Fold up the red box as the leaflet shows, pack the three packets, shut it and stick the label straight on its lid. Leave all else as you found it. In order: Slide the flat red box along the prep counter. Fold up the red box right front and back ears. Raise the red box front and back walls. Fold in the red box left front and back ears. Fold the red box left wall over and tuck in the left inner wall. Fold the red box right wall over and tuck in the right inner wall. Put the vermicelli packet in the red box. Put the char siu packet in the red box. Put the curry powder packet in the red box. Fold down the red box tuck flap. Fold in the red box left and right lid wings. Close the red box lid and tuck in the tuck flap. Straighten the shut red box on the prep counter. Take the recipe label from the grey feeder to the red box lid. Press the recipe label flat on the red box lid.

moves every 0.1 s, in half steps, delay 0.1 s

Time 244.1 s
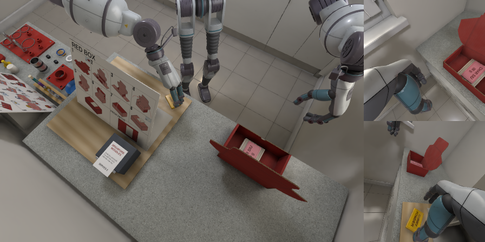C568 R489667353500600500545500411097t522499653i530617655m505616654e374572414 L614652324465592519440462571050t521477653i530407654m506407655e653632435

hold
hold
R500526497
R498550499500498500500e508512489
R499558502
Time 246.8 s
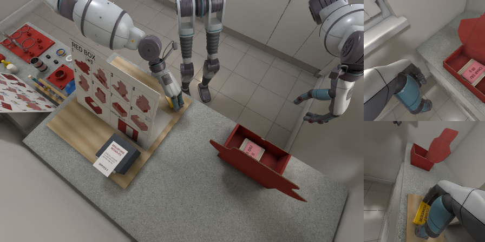C568 R489684354500600500547500412072t521511653i530603655m506603655e378579411 L614652324465592519440462571050t521477653i530407654m506407655e653632435

R497480500t501511500i500492500m500495500
R500456500m500495499e491476506
R502440501e490470508
R500444500e490474510
R499466502e491484509
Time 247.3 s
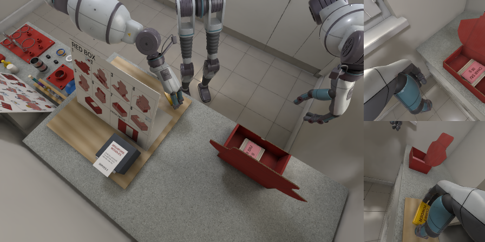C568 R489674354500600500546500411070t522511653i530602655m506602654e376574413 L614652324465592519440462571050t521477653i530407654m506407655e653632435

R500486500
hold
hold
hold
hold
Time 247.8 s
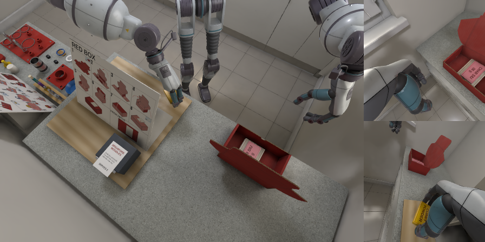C568 R489672353500600500546500411070t522511653i530602655m506602654e375573413 L614652324465592519440462571050t521477653i530407654m506407655e653632435

R520496485500496500500
R542490468500494500500
R565486450500490500500
R576484441500488500500
R582480435500486500500e562496422
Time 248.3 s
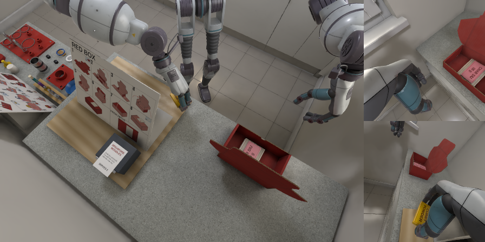C568 R500669344500600500552500415070t522511653i530602655m506602654e384574402 L614652324465592519440462571050t521477653i530407654m506407655e653632435

R582478435500486500500e566490424
R581478437500486500500e567490430
R581476437498486499500e568490435
R583480438498486499500e571490437
R581480437498488499500e573490441
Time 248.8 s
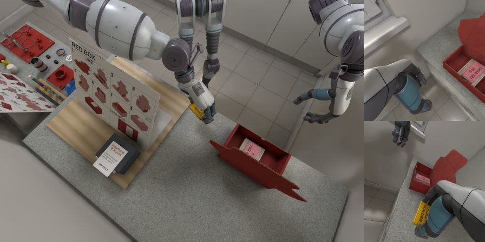C568 R522664328500600501563501422070t522511653i530602655m506602654e402572383 L614652324465592519440462571050t521477653i530407654m506407655e653632435

R581478437500488500500e575488445
R581480437500486500500e577486446
R583480438498486499500t500511499e579486450
R581480437498486499500e581488454
R581476437498486499500e582486460
